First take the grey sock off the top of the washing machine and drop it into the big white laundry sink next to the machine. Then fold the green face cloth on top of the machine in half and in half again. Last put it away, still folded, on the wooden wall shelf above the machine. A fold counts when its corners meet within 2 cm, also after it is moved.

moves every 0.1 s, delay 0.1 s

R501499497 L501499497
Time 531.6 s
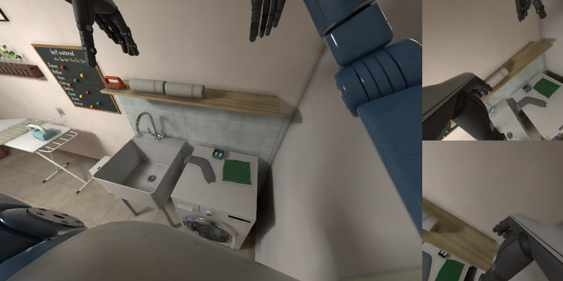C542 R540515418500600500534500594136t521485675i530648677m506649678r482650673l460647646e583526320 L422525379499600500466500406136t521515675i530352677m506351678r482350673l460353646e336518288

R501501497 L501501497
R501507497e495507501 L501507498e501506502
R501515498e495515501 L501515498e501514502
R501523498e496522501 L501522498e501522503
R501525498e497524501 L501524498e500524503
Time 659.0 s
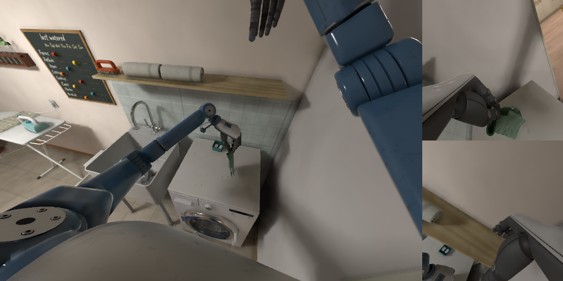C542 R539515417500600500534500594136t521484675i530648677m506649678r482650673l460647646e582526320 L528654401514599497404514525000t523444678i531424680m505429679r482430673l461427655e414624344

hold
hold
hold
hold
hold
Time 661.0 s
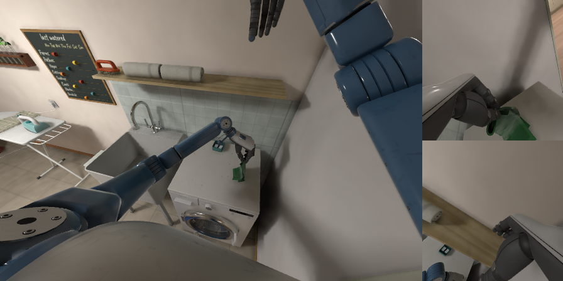C542 R539515417500600500534500594136t521484675i530648677m506649678r482650673l460647646e582526320 L551672395513599496404513525000t523444678i531424680m505429679r482430673l461427655e431631342

L523518492
L522518493
L522518492
L519515493
L517511494e516499500
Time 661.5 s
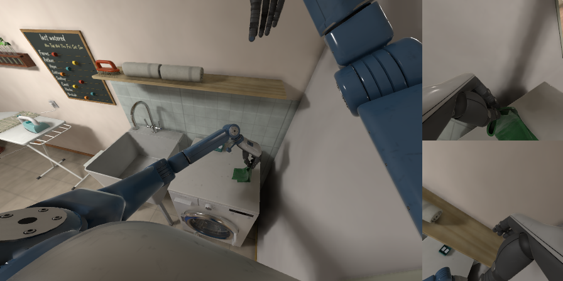C542 R539515417500600500534500594136t521484675i530648677m506649678r482650673l460647646e581526320 L562682392513599496404513525000t523444678i531424680m505429679r482430673l461427655e440634340

L509506496
hold
hold
hold
L500499499
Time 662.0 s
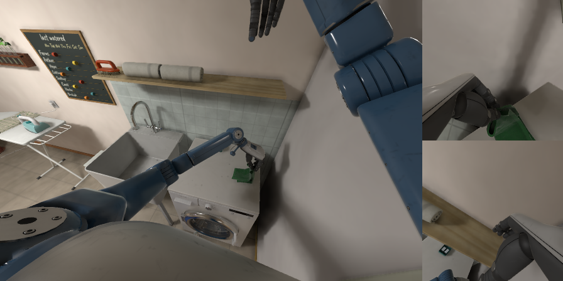C542 R539515417500600500534500594136t521484675i530648677m506649678r482650673l460647646e581526320 L566685391513599496404514525000t523444678i531424680m505429679r482430673l461427655e443634340

hold
hold
hold
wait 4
L501495494
L501491489
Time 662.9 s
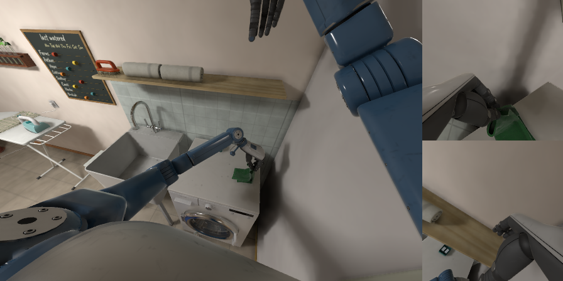C542 R539515417500600500534500594136t521484675i530648677m506649678r482650673l460647646e581526320 L566686391513599496404514525000t523444678i531424680m505429679r482430673l461427655e443634340

L501489486
L501490487
L501490488500500499500
L501491489
L501494493
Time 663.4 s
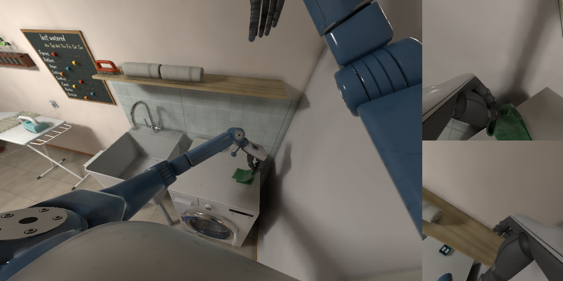C542 R539515417500600500534500594136t521484675i530648677m506649678r482650673l460647646e581526320 L567681385514599497404514525000t523444678i531424680m505429679r482430673l461427655e441635339

hold
hold
hold
hold
hold
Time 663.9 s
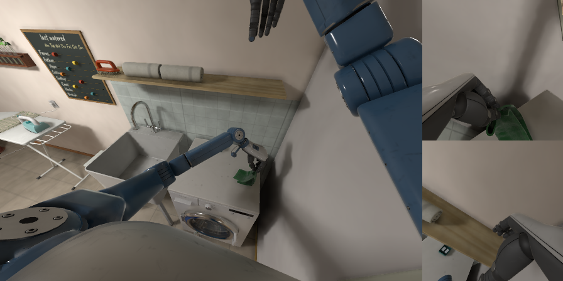C542 R539515417500600500534500594136t521484675i530648677m506649678r482650673l460647646e581526320 L567680384514599496404515525000t523444678i531424680m505429679r482430673l461427655e440636339

hold
hold
L495488497
L489477495
L483465494
L480461493500501501500
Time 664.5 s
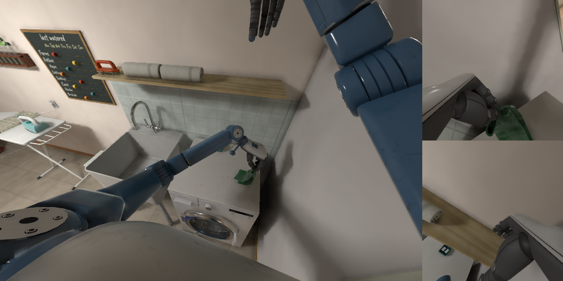C542 R539515417500600500534500594136t521485675i530648677m506649678r482650673l460647646e581526320 L565676383514599497404515525000t523444678i531424680m505429679r482430673l461427655e437635340

L479460494
L479464494
L479473496
L478484499
L479498504
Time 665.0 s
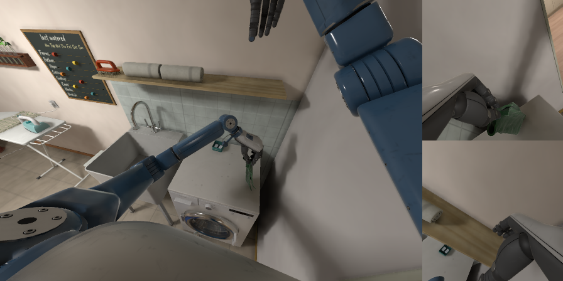C542 R539515418500600500534500594136t521484675i530648677m506649678r482650673l460647646e581526320 L553657381514599498404514526000t523444678i531424680m505429679r482430673l461427655e428631342

L480509509
L483514514
L485513517
L486512519
L487512519
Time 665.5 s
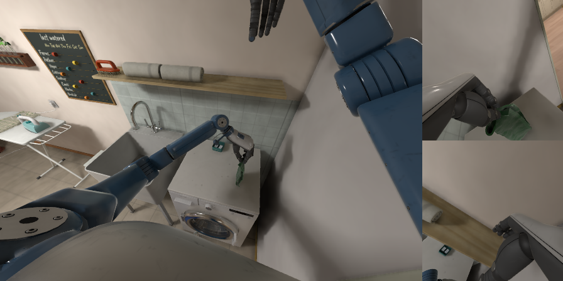C542 R539515418500600500534500594136t521484675i530648677m506649678r482650673l460647646e582526320 L543662388514599497404514526000t523444678i531424680m505429679r482430673l461427655e421630341

L487512519
L486512519
L484514518
L482516516
L480518515
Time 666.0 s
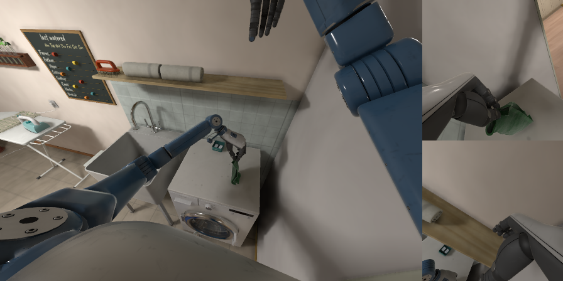C542 R539515417500600500534500594136t521484675i530648677m506649678r482650673l460647646e582526320 L536670398514599496404514526000t523444678i531424680m505429679r482430673l461427655e420630342

L479518514
L478518511
L478517509
L479515507
L482512505
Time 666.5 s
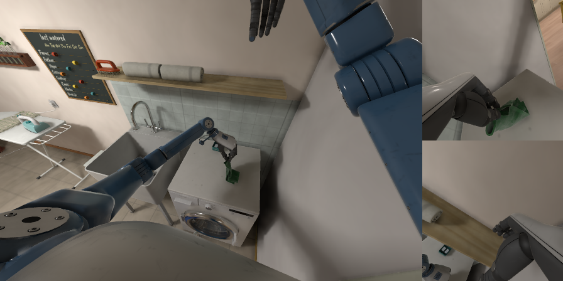C542 R539515417500600500534500594136t521484675i530648677m506649678r482650673l460647646e582526320 L525679404514599496404514526000t523444678i531424680m505429679r482430673l461427655e415631340

L489506502
hold
hold
hold
hold
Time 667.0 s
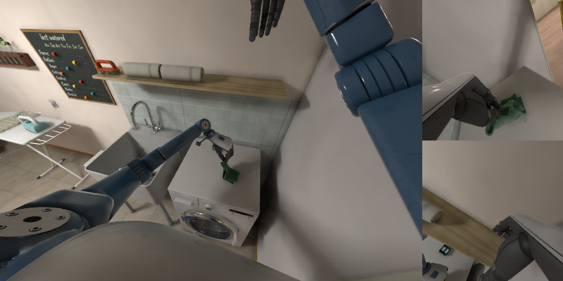C542 R539515417500600500534500594136t521484675i530648677m506649678r482650673l460647646e582526320 L520682406513599497404514526000t523444678i531424680m505429679r482430673l461427655e413631339

hold
hold
hold
hold
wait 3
L495489498
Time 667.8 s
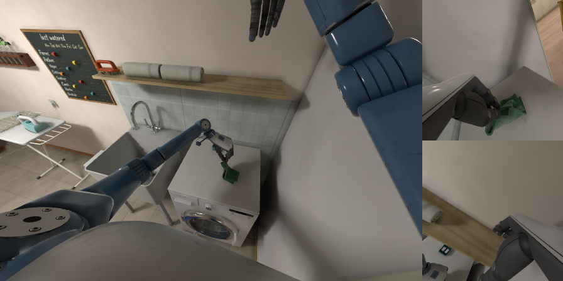C542 R539515417500600500534500594136t521484675i530648677m506649678r482650673l460647646e582526320 L520682406513599497404514526000t523444678i531424680m505429679r482430673l461427655e413631339

L489478498
L483467498
L479463498
L476463499499499500500
L474466501
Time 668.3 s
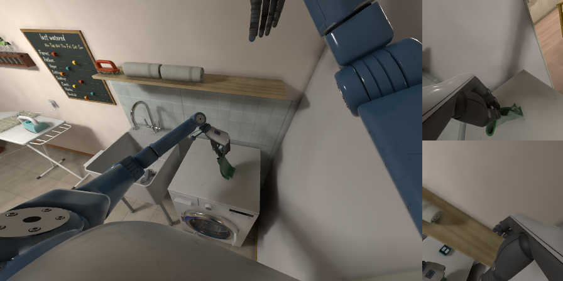C542 R539515417500600500534500594136t521484675i530648677m506649678r482650673l460647646e582526320 L513669406513599497404513526000t523444678i531424680m505429679r482430673l461427655e406628339

L473469502
L474472503e486485505
L486481500
L501492496
L518504492
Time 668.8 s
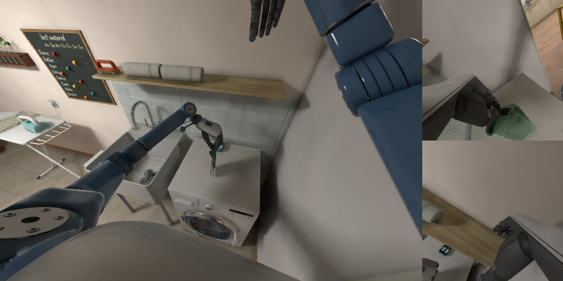C542 R540515417500600500534500594136t521484675i530648677m506649678r482650673l460647646e582526320 L502656407514599497404514525000t523444678i531424680m505429679r482430673l461427655e397621339

L528512491
L532516490
L532516490
L531514490
L532512489
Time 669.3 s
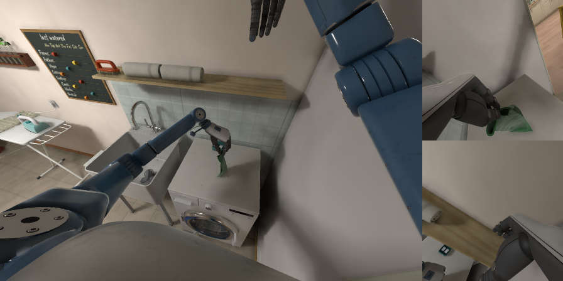C542 R540515417500600500534500594136t521485675i530648677m506649678r482650673l460647646e582526320 L514662403513599496404514525000t523444678i531424680m505429679r482430673l461427655e405625340

L533508489
L535505489
L536503489
L535504490
L533506490
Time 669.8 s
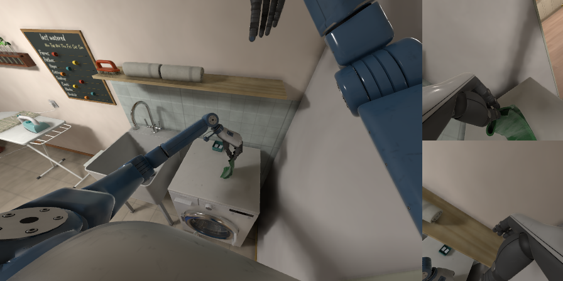C542 R539515417500600500534500594136t521484675i530648677m506649678r482650673l460647646e582526320 L533668398513599496404514525000t523444678i531424680m505429679r482430673l461427655e416629341

L531508490
L528512490501500500500
L526515491
L526516492
L525517492
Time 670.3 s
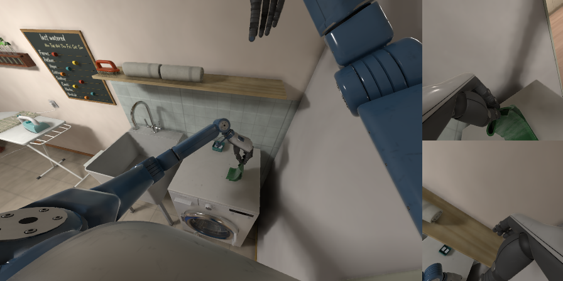C542 R539515417500600500534500594136t521484675i530648677m506649678r482650673l460647646e582526320 L548674394513599496404513525000t523444678i531424680m505429679r482430673l461427655e428632341

L525518491
L524517492501500499500
L521515492
L517512493
L509507496
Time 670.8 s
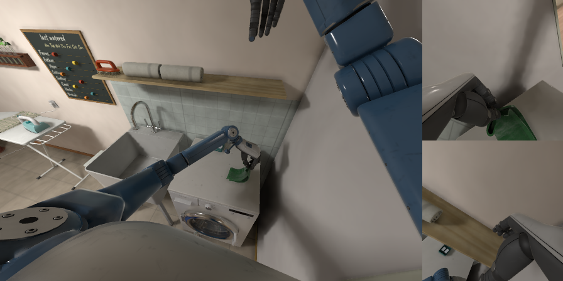C542 R539515417500600500534500594136t521484675i530648677m506649678r482650673l460647646e581526320 L560684391513599496404514525000t523444678i531424680m505429679r482430673l461427655e438635340

hold
L500498499
hold
hold
hold
hold
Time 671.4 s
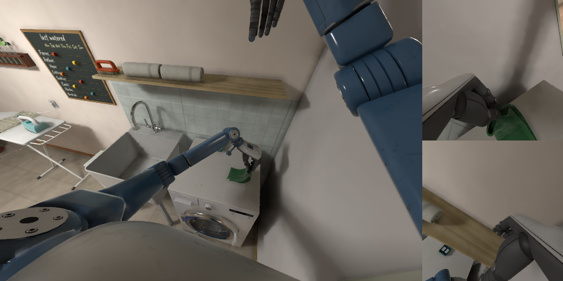C542 R539515417500600500534500594136t521484675i530648677m506649678r482650673l460647646e581526320 L561685391513599497404514525000t523444678i531424680m505429679r482430673l461427655e439636339

L502497498501500503500
L502496499502500507500
L504493499503500511500e516482515
L504493499504500514500
L504491499505500516500
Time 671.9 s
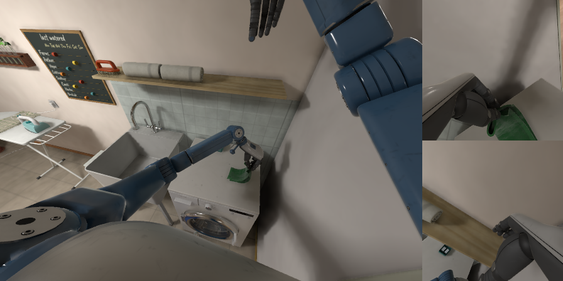C542 R539515417500600500534500594136t521484675i530648677m506649678r482650673l460647646e581526320 L562684391505600499403505525000t523444678i531424680m505429679r482430673l461427655e442632342

L504492499505500517500
L505491499505500517500
L504492499505500517500
L504492499505500516500
L503493499504500514500
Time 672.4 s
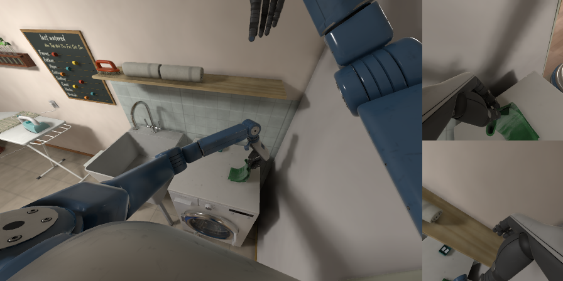C542 R539515417500600500534500594136t521484675i530648677m506649678r482650673l460647646e581526320 L562681392473596507407472524000t523444678i531424680m505430678r482430673l461427655e454622349

L503494499503500511500
L501496499503500507500
L501497498502500504500
hold
hold
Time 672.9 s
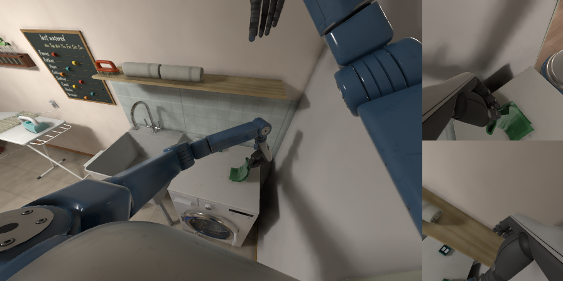C542 R539515417500600500534500594136t521484675i530648677m506649678r482650673l460647646e581526320 L562679392459590511412457522000t523444678i531424680m505430678r482430673l461427655e463616351

hold
hold
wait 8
L500498499500500499500
L499493498499500496500
L499486497497500492500
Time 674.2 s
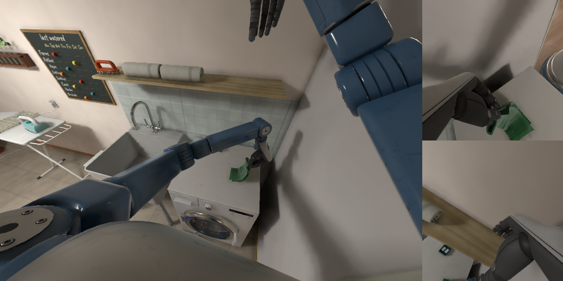C542 R539515417500600500534500594136t521484675i530648677m506649678r482650673l460647646e581526320 L562679392459591511412458523000t523444678i531424680m505430678r482430673l461427655e463616351

L498479497496500487500
L497474496495500483500
L496472496494500481500
L497471496494500481500
L499469497494500481500
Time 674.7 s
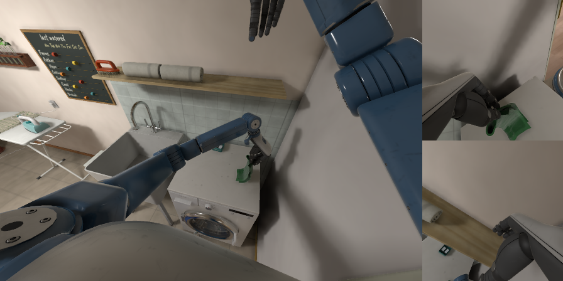C542 R539515417500600500534500594136t521484675i530648677m506649678r482650673l460647646e581526320 L562670391479598506406478525000t523444678i531424680m505430678r482430673l461427655e450620350

L499468497494500482500
L495474498495500485500
L489484501496500488500
L480499504497500493500
L472511506
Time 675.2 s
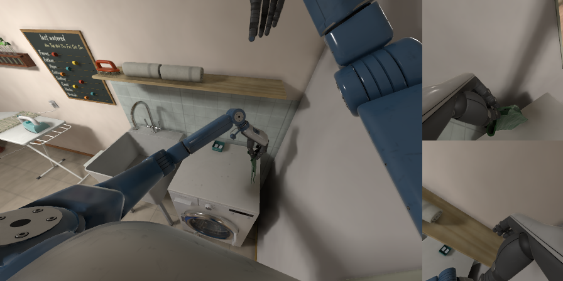C542 R539515417500600500534500594136t521484675i530648677m506649678r482650673l460647646e581526320 L561655390512599498404512525000t523444678i531424680m505430679r482430673l461427655e439626347

L468517507
L468518508
L468517508
L468516507
L467512507
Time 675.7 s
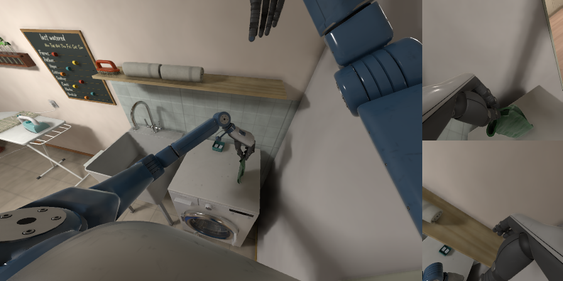C542 R539515417500600500534500594136t521484675i530648677m506649678r482650673l460647646e582526320 L546663394514599496404515525000t523444678i531424680m505430679r482430673l461427655e426630343

L466508508
L464506509
L465505509e480495499
L466506508
L467509507
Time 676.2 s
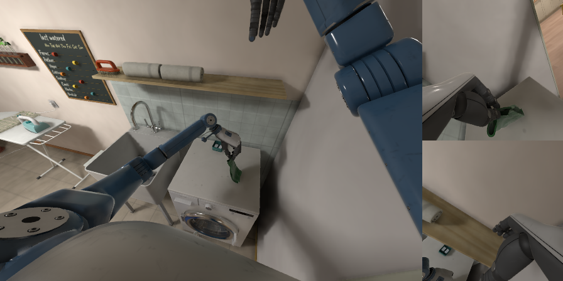C542 R539515417500600500534500594136t521484675i530648677m506649678r482650673l460647646e582526320 L528668399514599496404515525000t523444678i531424680m505430679r482430673l461427655e414630340

L470512507
L473515506
L474517506
L474518505
L475518505
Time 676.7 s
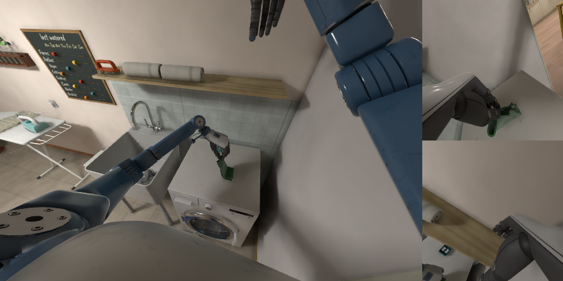C542 R539514417500600500534500594136t521484675i530648677m506649678r482650673l460647646e582526320 L512675403514599496404514525000t523444678i531424680m505430679r482430673l461427655e405630336

L476519505
L479517505
L483513503
L491507501
hold
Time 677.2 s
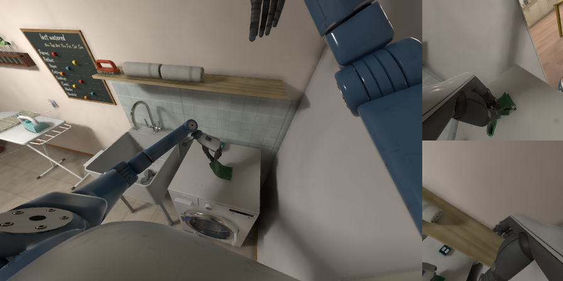C542 R540515417500600500534500594136t521484675i530648677m506649678r482650673l460647646e582526320 L500684406514599496404514525000t523444678i531424680m505430679r482430673l461427655e400631333

hold
L501498498
hold
hold
hold
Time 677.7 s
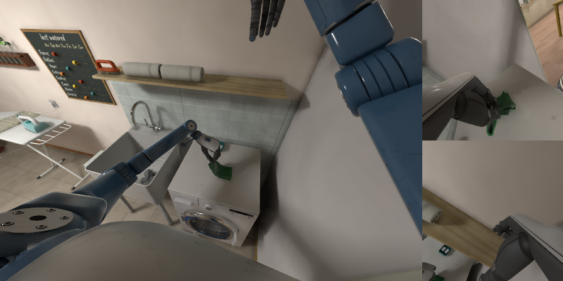C542 R540515417500600500534500594136t521484675i530648677m506649678r482650673l460647646e582526320 L499685406513599496404514526000t523444678i531424680m505430679r482430673l461427655e399631333

hold
hold
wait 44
L508500497501500503500
L516502496502500508500
L526504494504500513500
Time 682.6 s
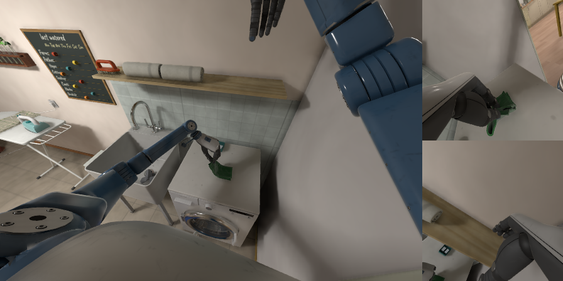C542 R540515417500600500534500594136t521484675i530648677m506649678r482650673l460647646e582526320 L500685406513599496404514525000t523444678i531424680m505430679r482430673l461427655e400631333

L531505493506500517500
L534507492506500518500
L534508493506500517500
L532511493505500516500
L530513493505500515500
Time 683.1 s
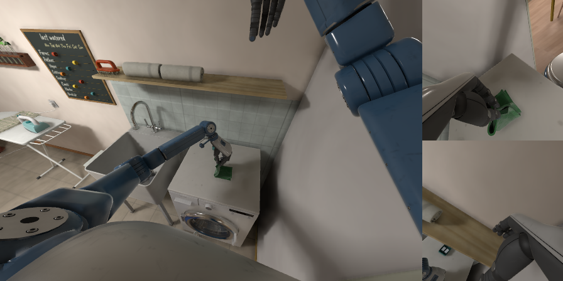C542 R540515417500600500534500594136t521484675i530648677m506649678r482650673l460647646e582526320 L514690404484599504405484525000t523444678i531424680m505430678r482430673l461427655e415628341

L526514493505500514500
L523514494505500512500
L521516494504500510500
L520519494503501509500
L517518495503501507500
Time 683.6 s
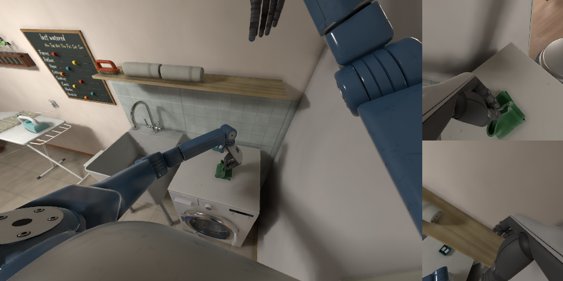C542 R539514417500600500534500594136t521484675i530648677m506649678r482650673l460647646e581526320 L525698402461591510411460523000t523444678i531424680m505430678r482430673l461427655e434627346

L513516495503500505500
L510515496502500504500
L508512496
L505507497
L501502498501500500500
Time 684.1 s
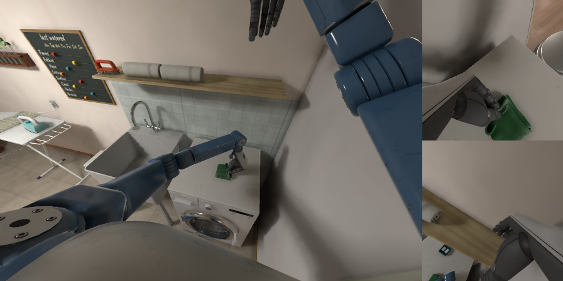C542 R539515417500600500534500594136t521484675i530648677m506649678r482650673l460647646e581526320 L531707401452587512416450522000t523444678i531424680m505430678r482430673l461427655e446628345

hold
hold
hold
L502498498501500503500t503462484m501509495
L504497498502501506500t501473489i497515494m501504497r500496500l500496500
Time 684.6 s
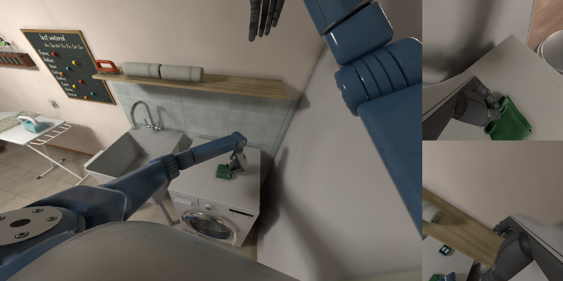C542 R539514417500600500534500594136t521484675i530648677m506649678r482650673l460647646e581526320 L532708401452587513416450522000t523444678i531424680m505430678r482430673l461427655e446628345

L506497498502501507500t500492496i498497500m501493499r500490500l500492500
R502499497 L505496498502500507500t499507498i499489500m501487500l500488500
Lt498510499i500488500m500486500r500490500l500490500
Lt498512500i500492498m500488500r500492500l500492500
L500499498499500497500t499505500i500500498m500496500
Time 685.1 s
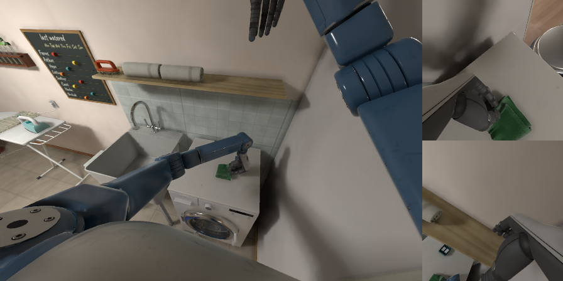C542 R539515417500600500534500594136t521484675i530648677m506649678r482650673l460647646e581526320 L533707400443581515422441521010t522448676i530415680m506418678r482420673l461415655e452626346

L502500496498500492500t500501501i500503499
L503500495497500488500t500499501m500502501
L503501493496500485500e482507496
L503500494496500485500m500501500
L504500495497500487500
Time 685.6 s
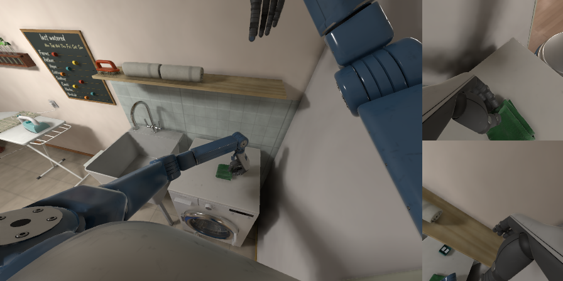C542 R539515417500600500534500594136t521484675i530648677m506649678r482650673l460647646e581526320 L535707399456589512414455523017t521453677i530415678m506414678r482414673l461411655e445629344

L508499494497500490500
L512498492497500492500t500501500i500499500m500499500r500499500l500499500
L514490493498500493500t500504500i500496500m500495500r500495500l500496500
L513482495498500493500t500507500i500493500m500493500r500493500l500493500
L510478497498500494500
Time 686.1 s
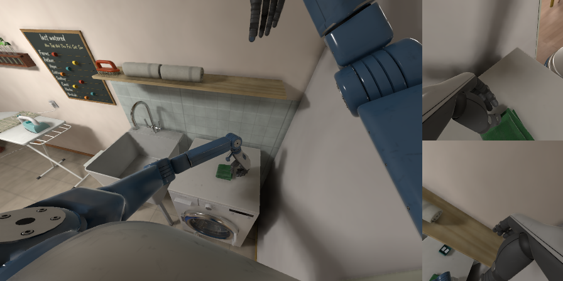C542 R539515417500600500534500594136t521484675i530648677m506649678r482650673l460647646e582526320 L540707396473596507407472525019t521454677i530413678m506413678r482412673l461410655e440633342

L506481498499500495500i500497500
L504488499
L501495499
hold
hold
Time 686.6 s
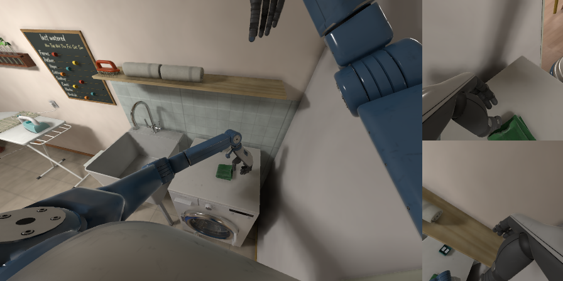C542 R539515417500600500534500594136t521484675i530648677m506649678r482650673l460647646e582526320 L544700395480598506405479525030t521459677i530408678m506408678r482407673l460404655e439632342

L498499502500494500500i500499500m500499500
L495499505500487500500t500504500i500496500m500496500r500496500l500496500
L491499508500479500500t500506500i500494500m500494500r500494500l500494500
L490499509500475500500
L489499512501472499500
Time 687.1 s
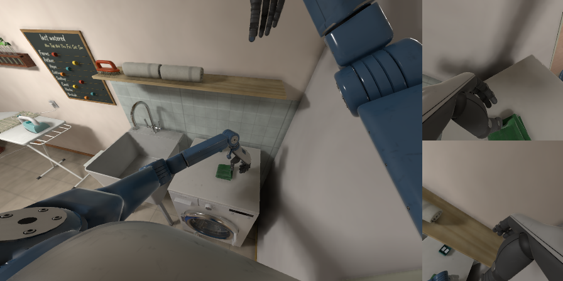C542 R539515417500600500534500594136t521484675i530648677m506649678r482650673l460647646e581526320 L542700397479598502403479509037t521463677i530404678m506404678r482403673l460400655e436633341

L489499512501472499500
L488499512501471500500
L489499511501472500500
L489500511501472500500
L489500511501472500500
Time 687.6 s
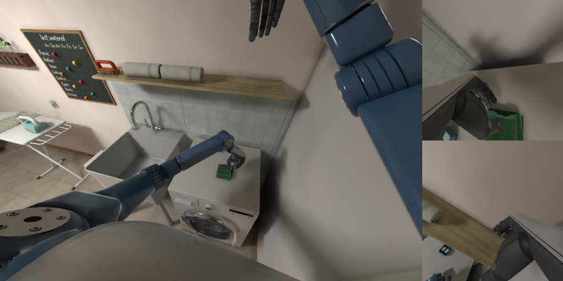C542 R539515417500600500534500594136t521484675i530648677m506649678r482650673l460647646e582526320 L535700405483598491413480455042t521465677i530402678m506402678r482401673l460398655e430638336

L489501510501471501500
L489501510501471501500
L489502510501472501500
L489502510501472501500
L490503509501473501500
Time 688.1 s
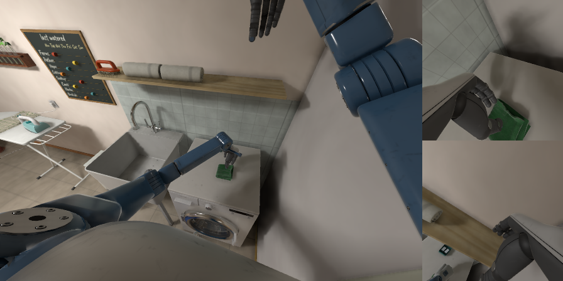C542 R539515417500600500534500594136t521484675i530648677m506649678r482650673l460647646e582526320 L530701410489598484443480421042t521465677i530402678m506402678r482401673l460398655e429642332

L490504508501475501500
L493503506501480501500
L496502503501486501500
L498500500501493501500
hold
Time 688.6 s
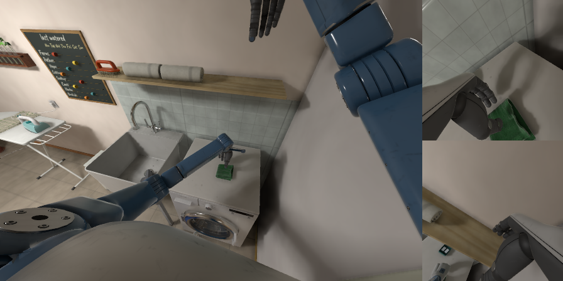C542 R539515417500600500534500594136t521484675i530648677m506649678r482650673l460647646e582526320 L525703414496598481480480404042t521465677i530402678m506402678r482401673l460398655e433646328

hold
hold
L501500499
L501503499499501501500
L501504499
L501504499
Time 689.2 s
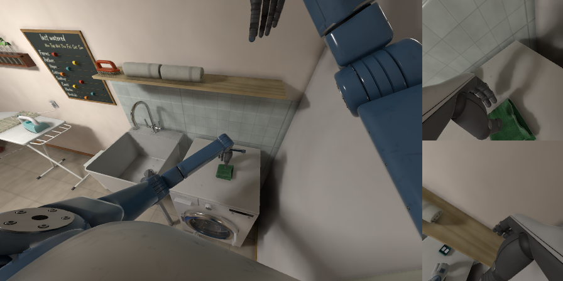C542 R539515417500600500534500594136t521484675i530648677m506649678r482650673l460647646e582526320 L525704415495598480480480404042t521465677i530402678m506402678r482401673l460398655e434646328

L501504499
L500505499
L500505499
L501505498
L501505498
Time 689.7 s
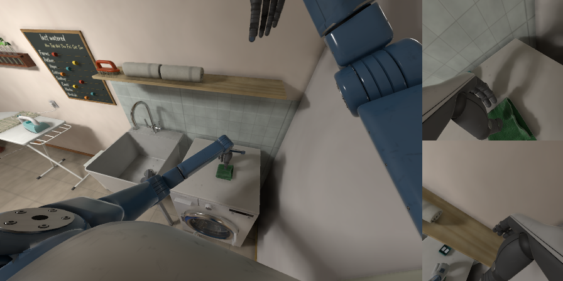C542 R539515417500600500534500594136t521484675i530648677m506649678r482650673l460647646e582526320 L525707415495598480480479404042t521465677i530402678m506402678r482401673l460398655e434646328

L501504498
L500504499
L500504499
L500505499e502498503
L501504498
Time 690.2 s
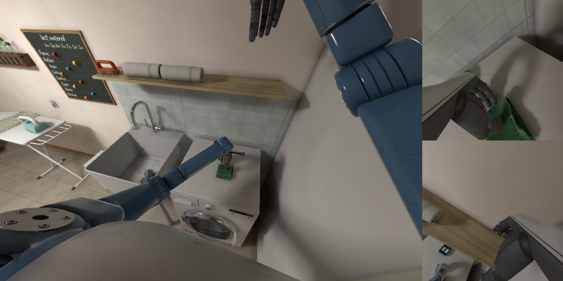C542 R539515417500600500534500594136t521484675i530648677m506649678r482650673l460647646e582526320 L525710415495598480480479404042t521465677i530402678m506402678r482401673l460398655e435647327

L500504499
L500504499
L500505499
L500506498t501500499
L500498498
